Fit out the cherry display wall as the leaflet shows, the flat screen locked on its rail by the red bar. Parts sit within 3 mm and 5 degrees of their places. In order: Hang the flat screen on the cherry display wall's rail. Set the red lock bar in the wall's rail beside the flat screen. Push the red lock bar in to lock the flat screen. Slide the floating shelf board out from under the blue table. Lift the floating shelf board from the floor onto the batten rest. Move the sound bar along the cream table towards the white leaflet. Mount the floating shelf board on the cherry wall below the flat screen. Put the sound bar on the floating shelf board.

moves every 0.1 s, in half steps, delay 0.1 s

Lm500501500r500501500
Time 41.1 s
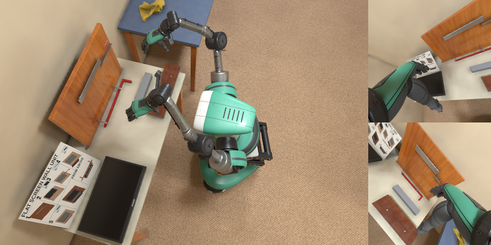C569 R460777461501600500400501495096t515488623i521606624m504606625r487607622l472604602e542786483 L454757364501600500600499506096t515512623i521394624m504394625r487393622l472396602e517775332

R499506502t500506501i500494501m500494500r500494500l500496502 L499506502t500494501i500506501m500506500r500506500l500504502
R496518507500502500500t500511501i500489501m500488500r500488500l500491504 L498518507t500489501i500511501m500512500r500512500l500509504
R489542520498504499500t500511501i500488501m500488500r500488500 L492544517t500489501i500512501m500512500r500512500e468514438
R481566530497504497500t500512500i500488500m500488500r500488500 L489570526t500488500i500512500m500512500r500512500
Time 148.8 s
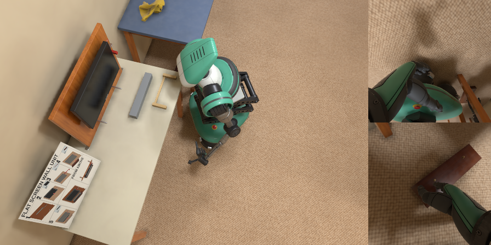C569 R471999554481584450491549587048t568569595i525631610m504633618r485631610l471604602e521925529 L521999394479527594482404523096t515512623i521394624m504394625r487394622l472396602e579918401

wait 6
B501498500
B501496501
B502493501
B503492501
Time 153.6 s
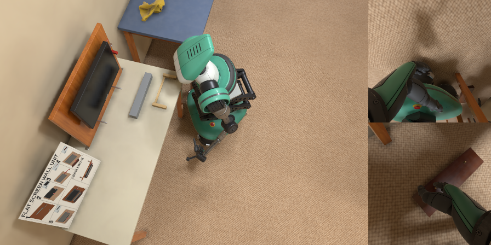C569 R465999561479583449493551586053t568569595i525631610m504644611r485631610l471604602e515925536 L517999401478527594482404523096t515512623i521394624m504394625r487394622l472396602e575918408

R499512506
R500514502498502502500
R498512500
R500510502
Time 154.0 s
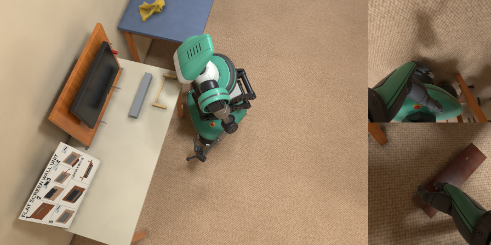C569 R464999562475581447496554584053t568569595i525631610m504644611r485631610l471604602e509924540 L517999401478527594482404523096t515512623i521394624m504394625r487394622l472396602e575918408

R502506500500500498500
hold
hold
hold
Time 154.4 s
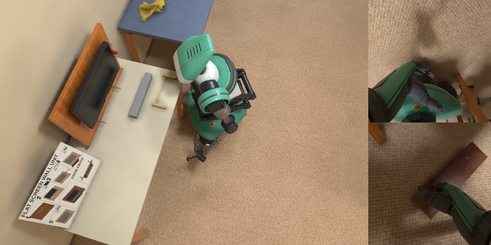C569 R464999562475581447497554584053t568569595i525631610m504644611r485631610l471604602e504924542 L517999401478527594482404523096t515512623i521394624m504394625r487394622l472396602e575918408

R498500498
R497498493
R496498489498500502500
R495498485
R493498482
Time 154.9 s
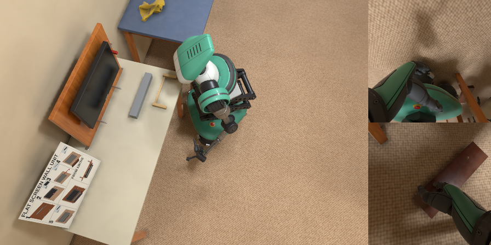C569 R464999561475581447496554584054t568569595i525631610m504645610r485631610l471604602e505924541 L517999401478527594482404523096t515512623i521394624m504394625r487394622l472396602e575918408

R496498479498498500500m501497503
R496498477496498501500m501492506
R495500475m501489509
R495500473494500501500m499486511
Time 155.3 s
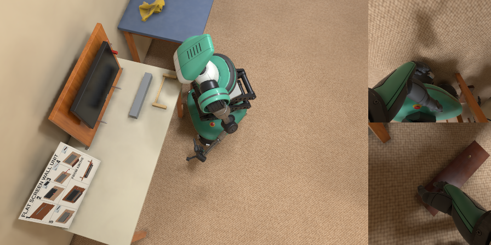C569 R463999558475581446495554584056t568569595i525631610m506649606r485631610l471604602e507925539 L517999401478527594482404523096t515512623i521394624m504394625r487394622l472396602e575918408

R495498475m497491507
R494496478496500501500m499502499
R496498481m500507495
R497498485498498502500m500508494
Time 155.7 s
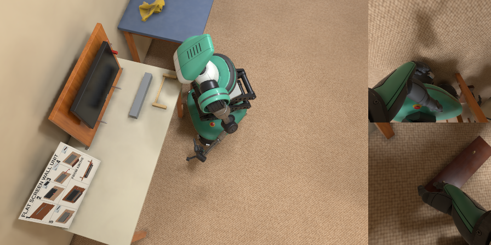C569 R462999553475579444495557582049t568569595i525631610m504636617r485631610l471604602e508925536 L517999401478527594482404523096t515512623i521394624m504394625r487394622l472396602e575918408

R496498487
R499498494498500500500m500502498
hold
hold
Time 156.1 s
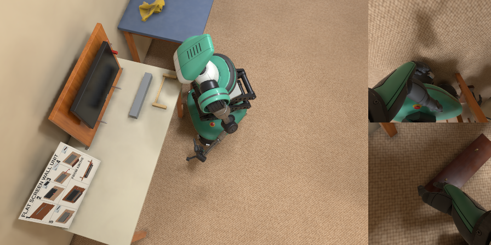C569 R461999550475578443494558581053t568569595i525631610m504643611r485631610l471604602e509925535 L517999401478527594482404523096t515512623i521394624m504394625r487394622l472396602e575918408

R497492504500504502500
R496482509499510504500
R497478518499516504500
R497480526499522504500
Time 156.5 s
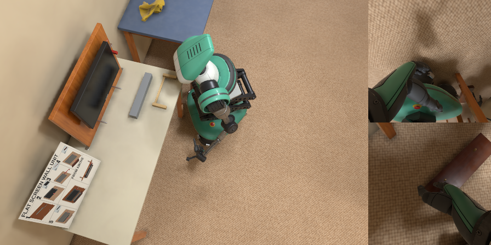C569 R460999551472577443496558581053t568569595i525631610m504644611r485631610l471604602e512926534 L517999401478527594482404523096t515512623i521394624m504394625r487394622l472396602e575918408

R495488536499526506500
R496494542499526506500
R497496544499524506500
R500500539499520504500
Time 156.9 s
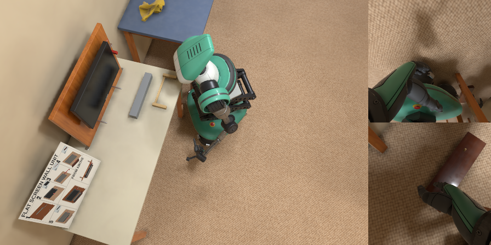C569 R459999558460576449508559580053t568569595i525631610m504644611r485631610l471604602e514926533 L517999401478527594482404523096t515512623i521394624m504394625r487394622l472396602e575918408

R502504531502512502500
R502508523502506500500
R502514509
R500516502
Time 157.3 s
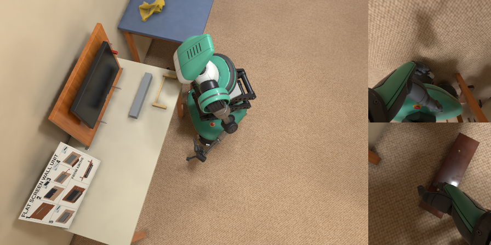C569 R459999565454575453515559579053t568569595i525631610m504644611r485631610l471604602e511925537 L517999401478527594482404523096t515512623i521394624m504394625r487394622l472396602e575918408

R498514498
R500510498
hold
hold
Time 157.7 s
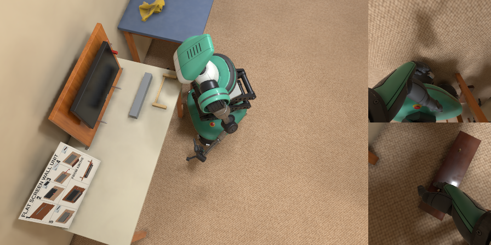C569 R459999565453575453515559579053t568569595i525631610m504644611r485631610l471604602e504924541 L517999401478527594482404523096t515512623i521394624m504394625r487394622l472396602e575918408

hold
R500500500
hold
hold
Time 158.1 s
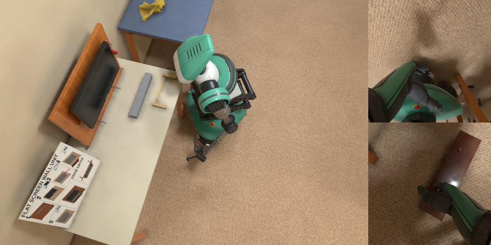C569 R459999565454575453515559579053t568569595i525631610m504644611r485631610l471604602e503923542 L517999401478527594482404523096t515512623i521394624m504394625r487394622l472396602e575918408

R499500496498500500500
R497500493
R496500491
R496500491498498500500
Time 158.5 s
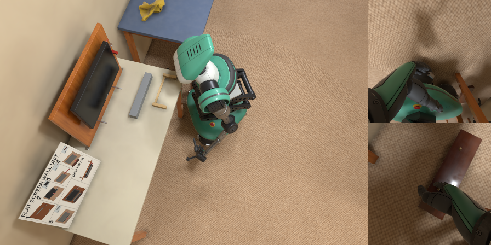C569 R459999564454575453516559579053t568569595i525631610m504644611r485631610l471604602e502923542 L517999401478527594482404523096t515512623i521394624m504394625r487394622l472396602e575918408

R498500491
R497498493
R499498494
hold
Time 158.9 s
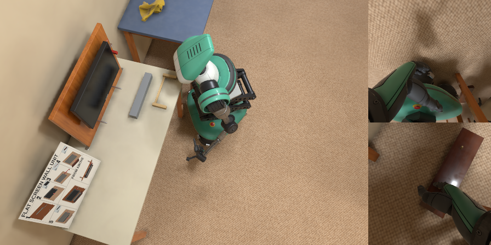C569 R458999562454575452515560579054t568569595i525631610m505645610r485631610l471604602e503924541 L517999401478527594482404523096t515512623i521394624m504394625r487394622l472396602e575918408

Rm499498502
Rm498497503
Rm498496504
R504500501m497495504
R508502502m497495504
R510502502m497495503
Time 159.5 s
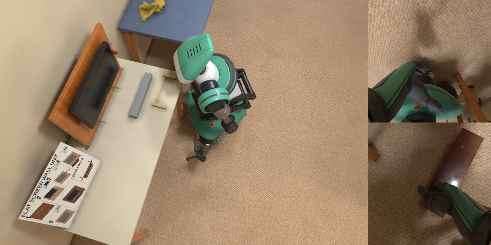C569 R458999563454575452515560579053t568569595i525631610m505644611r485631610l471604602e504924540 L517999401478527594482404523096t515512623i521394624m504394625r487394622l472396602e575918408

R508502500m496497502
R507500495498502498500m495499500
R502500492m495501498
R498500489m495503497
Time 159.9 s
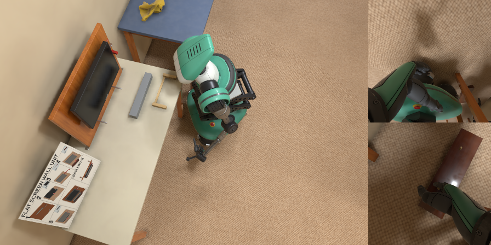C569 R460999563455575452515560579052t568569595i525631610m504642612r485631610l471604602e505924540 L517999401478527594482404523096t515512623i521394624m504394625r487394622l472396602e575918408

R496500489498500502500m498502498
R496500489m501501500
R496498491m504497504
R497498493498500500500m507494507
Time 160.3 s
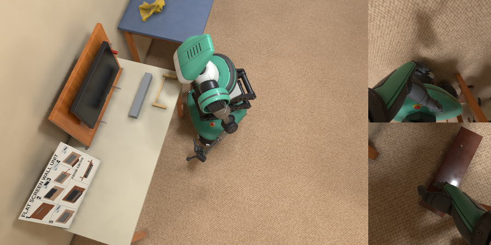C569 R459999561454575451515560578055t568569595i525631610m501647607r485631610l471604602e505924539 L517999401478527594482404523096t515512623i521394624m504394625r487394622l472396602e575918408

Rm508491508
Rm505487510
R500500500m499492506
Rm494498501
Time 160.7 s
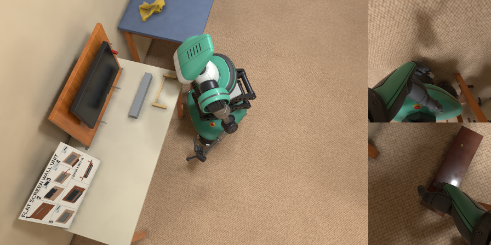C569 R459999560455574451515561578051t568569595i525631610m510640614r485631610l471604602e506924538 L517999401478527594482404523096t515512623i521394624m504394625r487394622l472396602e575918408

Rm495505496
Rm493509492
Rm491511490
R502500500m489512489
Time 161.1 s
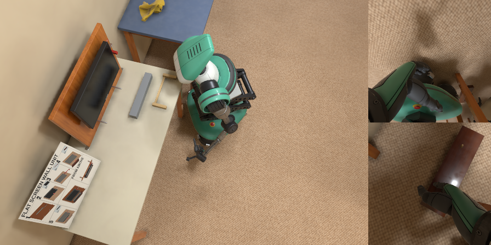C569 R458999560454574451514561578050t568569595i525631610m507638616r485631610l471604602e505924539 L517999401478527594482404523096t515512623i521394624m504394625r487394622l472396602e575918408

R504500499m489512488
R503502495498502500500m491510490
R500502492m497502498
R495500493m506494507
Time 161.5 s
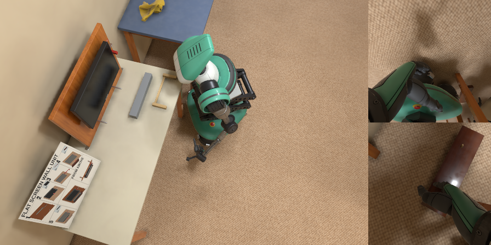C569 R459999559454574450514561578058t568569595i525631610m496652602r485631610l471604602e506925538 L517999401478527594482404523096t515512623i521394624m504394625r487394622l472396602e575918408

R497498493m513488513
R497498493m512487513
Rm512486512
Rm507488509
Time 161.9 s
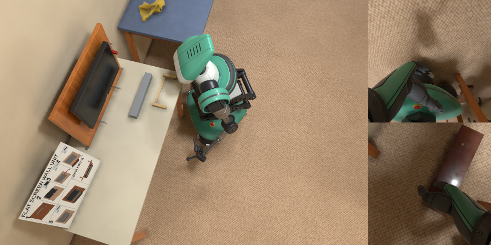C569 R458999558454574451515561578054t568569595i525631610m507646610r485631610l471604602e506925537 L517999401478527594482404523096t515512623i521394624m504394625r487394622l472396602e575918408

Rm499498501
Rm494504497
R500494502m493507494
R497486504m495505496
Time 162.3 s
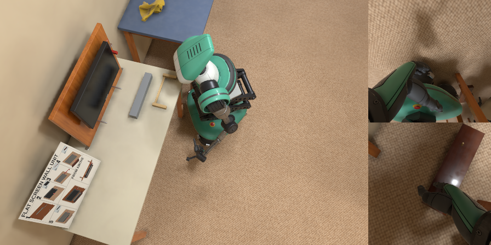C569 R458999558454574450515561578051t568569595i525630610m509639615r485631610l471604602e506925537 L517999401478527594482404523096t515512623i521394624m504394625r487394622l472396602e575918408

R497478505
R497474505m499501499
R501480506
R502490502
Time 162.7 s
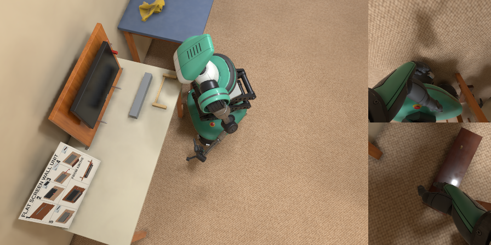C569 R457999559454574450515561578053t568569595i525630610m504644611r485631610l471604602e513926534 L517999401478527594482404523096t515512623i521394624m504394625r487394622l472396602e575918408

hold
hold
hold
Rt499501500i500501499l501500501
Rt501510495i500503497m500502499r500501499l501500500
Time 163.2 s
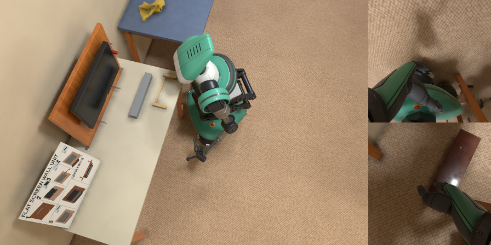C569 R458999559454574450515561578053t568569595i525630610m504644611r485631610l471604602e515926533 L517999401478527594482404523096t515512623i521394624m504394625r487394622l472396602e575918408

Rt498522488i501505495m500505496r499505496l499504498
Rt491529483i501508492m500507494r498509492l495509494
Rt489524485i502510489m500507493r498510491l491517486
Rt492514490i501508491r499509491l491516485
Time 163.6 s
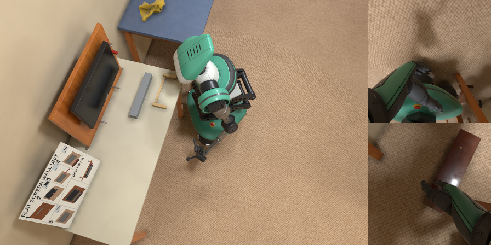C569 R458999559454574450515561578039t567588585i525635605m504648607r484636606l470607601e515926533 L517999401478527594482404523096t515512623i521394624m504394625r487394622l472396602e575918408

Rt494506496l494511488
Rt495503499l497505494
hold
R504502499500494500500
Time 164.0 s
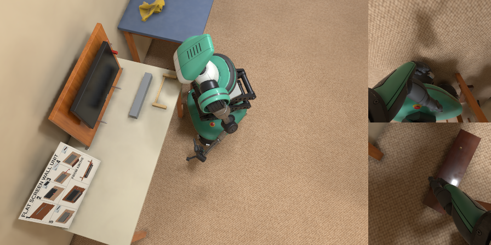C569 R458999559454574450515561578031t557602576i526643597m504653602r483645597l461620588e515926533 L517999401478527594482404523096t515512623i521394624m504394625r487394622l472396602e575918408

R512504500501482496500t499501499
R520508500504474493500
R527510499505468493500t500501499
R525512497505468493500
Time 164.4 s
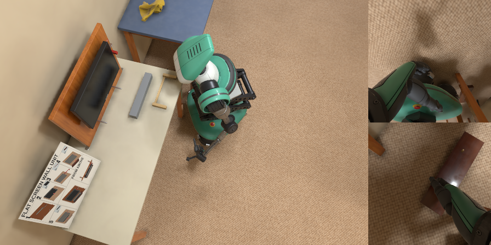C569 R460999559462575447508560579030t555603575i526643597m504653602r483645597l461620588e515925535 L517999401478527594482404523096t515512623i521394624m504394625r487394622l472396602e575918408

R521512498504474493500
R511514498501484496500t501500500
R505518497500492498500
R500514498
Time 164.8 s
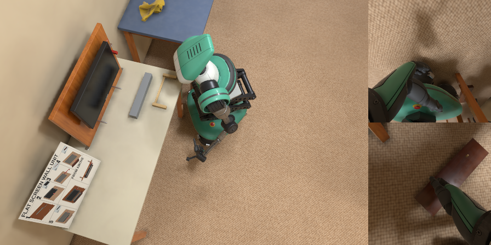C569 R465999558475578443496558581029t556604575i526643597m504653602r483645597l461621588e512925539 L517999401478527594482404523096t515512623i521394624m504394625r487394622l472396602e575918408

R499510494t497501500
R500506492498500500500
R498502487
R500500488498500500500
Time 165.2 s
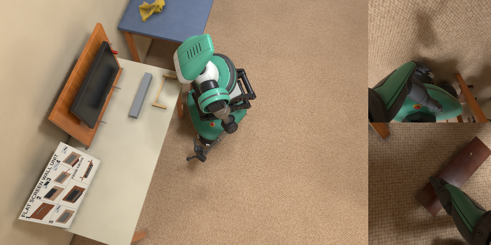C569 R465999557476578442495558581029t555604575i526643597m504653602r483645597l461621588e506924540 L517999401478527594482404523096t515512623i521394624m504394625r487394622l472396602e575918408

R500498488t502500500
R500498492498500500500l499502497
hold
Rt501500500
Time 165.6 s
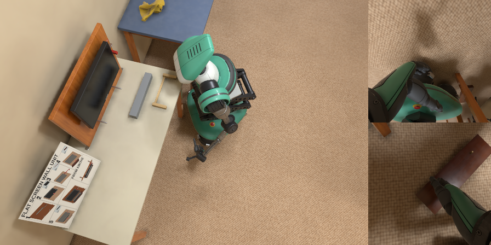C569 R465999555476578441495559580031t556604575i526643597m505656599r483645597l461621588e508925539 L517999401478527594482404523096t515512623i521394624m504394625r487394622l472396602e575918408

Rm500496504
Rm500496505
R501500496t498501500
R502500492t499500500
R502500490498500500500m500495506
R502500488m499494507
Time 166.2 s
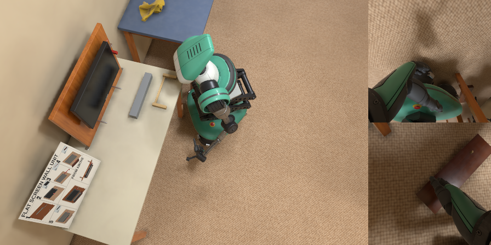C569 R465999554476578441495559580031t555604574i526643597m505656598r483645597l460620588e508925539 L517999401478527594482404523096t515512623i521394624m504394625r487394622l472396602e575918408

R501500486m499493508
R503500486
R502500488496500499500m499492509
hold
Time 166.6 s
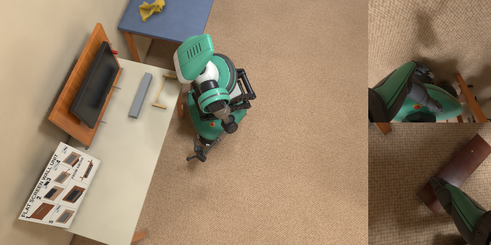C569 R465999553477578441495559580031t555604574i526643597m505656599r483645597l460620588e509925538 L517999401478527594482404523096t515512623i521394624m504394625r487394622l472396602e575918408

Rm498492509
Rm498492509
hold
hold
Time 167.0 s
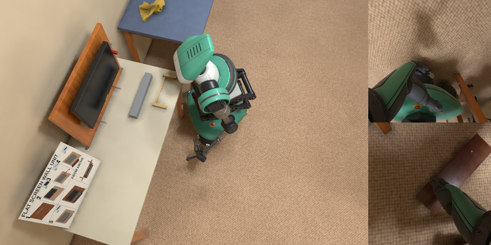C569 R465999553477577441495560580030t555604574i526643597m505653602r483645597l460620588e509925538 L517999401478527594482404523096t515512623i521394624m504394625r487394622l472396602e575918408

hold
hold
Rm499495505
hold
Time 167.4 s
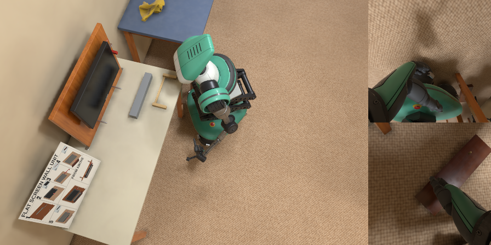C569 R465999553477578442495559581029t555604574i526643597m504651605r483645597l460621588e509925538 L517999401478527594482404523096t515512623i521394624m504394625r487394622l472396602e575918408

hold
hold
Rm499496503
hold
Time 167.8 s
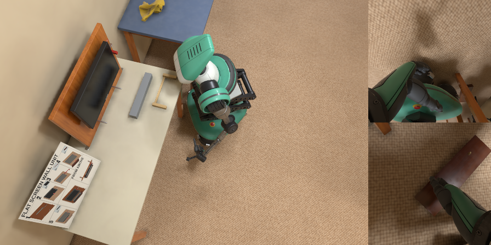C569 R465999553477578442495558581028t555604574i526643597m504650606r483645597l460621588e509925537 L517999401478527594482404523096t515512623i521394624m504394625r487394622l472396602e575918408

Rm499498501
Rm498499500
Rm498500500
R499498494
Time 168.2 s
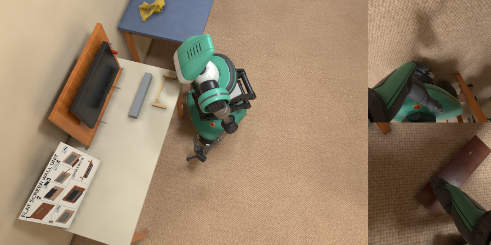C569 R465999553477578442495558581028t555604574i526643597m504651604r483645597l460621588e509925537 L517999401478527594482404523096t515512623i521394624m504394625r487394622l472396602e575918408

R502498492m499500501
R502498490494498501500
R503496484l500502497
R504496480494496499500m499498502
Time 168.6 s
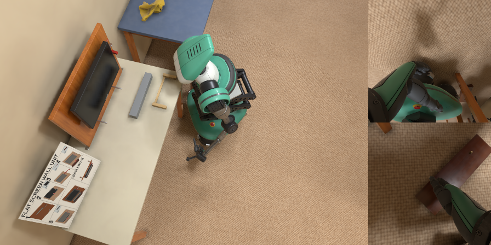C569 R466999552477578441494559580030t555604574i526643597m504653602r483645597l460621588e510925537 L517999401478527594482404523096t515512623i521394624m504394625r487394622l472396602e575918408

R505498476494496499500
R505498474494496499500m499496505
R506498471494496499500m499495506
R507498467494494499500
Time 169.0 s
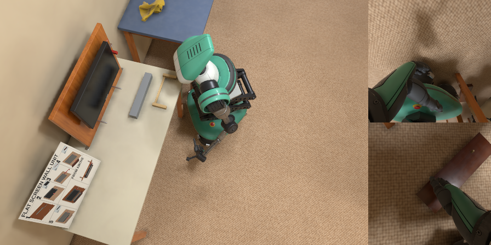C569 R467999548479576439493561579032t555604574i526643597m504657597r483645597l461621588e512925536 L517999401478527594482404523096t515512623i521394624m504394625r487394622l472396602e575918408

R507498465494494499500m499493508
R507498463494494499500m500492509
R508498461494492499500m500492509
R506496460494492499500m500492509
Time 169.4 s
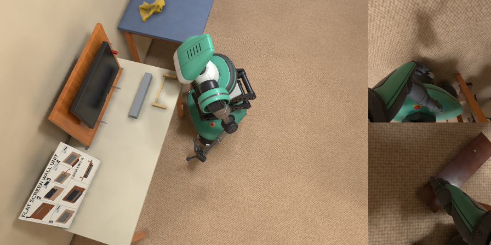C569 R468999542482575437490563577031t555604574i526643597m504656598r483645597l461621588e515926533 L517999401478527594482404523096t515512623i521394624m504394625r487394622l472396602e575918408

R506496460494492499500
R506498460494492499500m501492509
R508498461494492499500m501492509e511500494
R508498461494492499500e514498501
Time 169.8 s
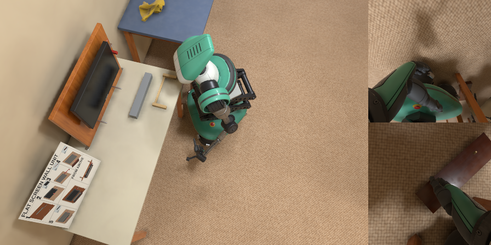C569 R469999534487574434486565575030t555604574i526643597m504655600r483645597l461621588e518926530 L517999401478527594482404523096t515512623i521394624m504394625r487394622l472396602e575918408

R507498463494494499500e513498507
R505498464494494499500e509498508
R504498470494494499500e505498505
R504498478
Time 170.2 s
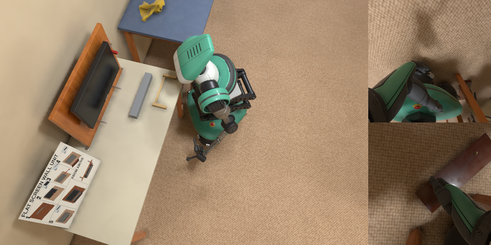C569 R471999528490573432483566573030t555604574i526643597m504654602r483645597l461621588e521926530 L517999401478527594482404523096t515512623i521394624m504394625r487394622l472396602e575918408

R503498484m501492509
hold
Rm501492508
Rm501493507
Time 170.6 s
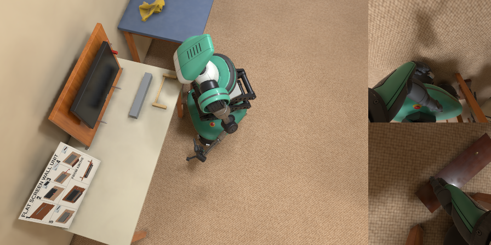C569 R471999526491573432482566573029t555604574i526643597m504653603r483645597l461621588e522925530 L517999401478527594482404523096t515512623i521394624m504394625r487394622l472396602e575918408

Rm501493507
hold
Rm501494505
Rm501494505
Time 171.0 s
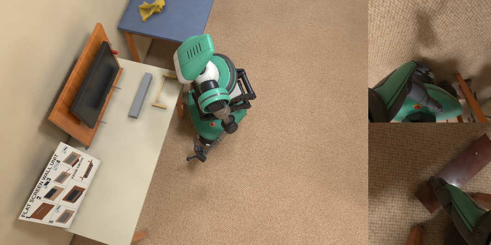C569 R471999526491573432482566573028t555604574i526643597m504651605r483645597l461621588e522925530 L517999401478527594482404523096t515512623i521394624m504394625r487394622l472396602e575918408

hold
Rm500496503
hold
Rm500497502
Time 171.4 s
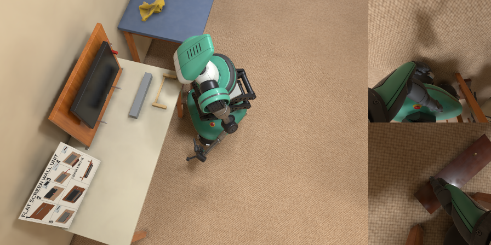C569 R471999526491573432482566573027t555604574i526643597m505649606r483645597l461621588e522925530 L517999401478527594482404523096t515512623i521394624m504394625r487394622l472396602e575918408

Rm500498502
Rm500499501l499502497
Rm500500501
hold
R502502498498496500500m500501500
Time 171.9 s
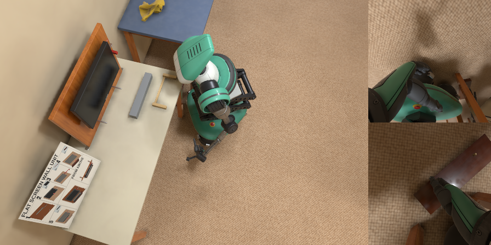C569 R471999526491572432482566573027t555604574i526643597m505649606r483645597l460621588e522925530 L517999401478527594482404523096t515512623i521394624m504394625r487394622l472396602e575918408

R507502497498490498500m499502499
R511504496498484498500m499503497
R513504494500478498500m499503497
R518504493501476496500
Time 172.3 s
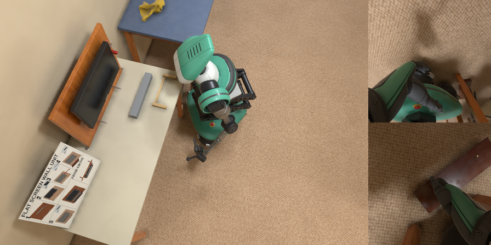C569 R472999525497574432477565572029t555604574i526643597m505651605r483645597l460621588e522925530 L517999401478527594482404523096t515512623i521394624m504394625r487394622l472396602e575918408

R518502493501476496500m498502497
R515502495501476496500m498502497
R515502495500476498500m498501499
R515502497502478498500m499499501
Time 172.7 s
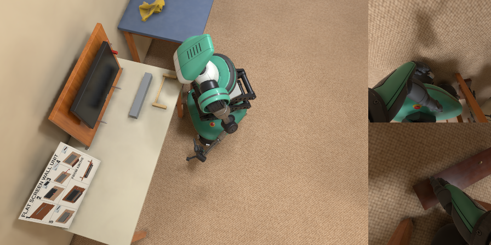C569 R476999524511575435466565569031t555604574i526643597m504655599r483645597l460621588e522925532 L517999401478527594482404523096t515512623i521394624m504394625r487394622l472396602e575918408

R517502497503478496500
R517502497503476496500m500497503
R517502497503476496500
R517500497503476496500
